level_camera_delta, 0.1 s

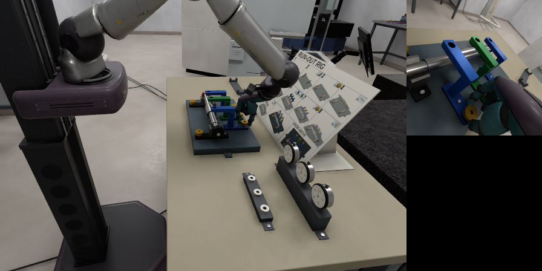R 169 417 743, -1 100 -1, -54 0 84, 8, tips 7 30 125, 25 62 125, 7 44 76, -9 40 68, -21 39 61. Base. Camera 1331, 2 55 84, 100 -4 0

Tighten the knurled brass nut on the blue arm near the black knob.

R500500499500500500492t512517495i495484493m500500499r500500500l500500500 B500500500
